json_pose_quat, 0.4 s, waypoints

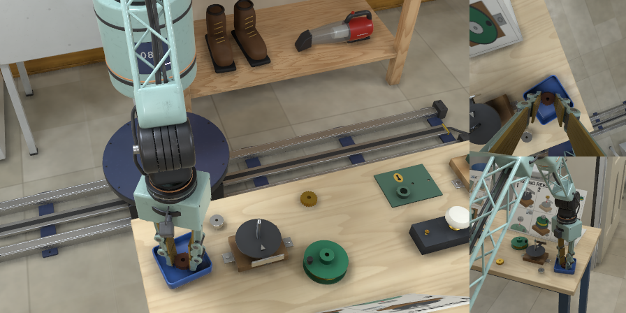R 866 -76 31, 0 0 -100, -50 -87 0, 37. Camera 1510 -137 1052, -64 18 -75, 28 96 -1
{"arm": {"position": [0.866, -0.076, 0.031], "rotation": [0.001, 0.966, -0.257, -0.001], "gripper": 0.037}}

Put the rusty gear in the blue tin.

{"arm": {"gripper": 0.052}}
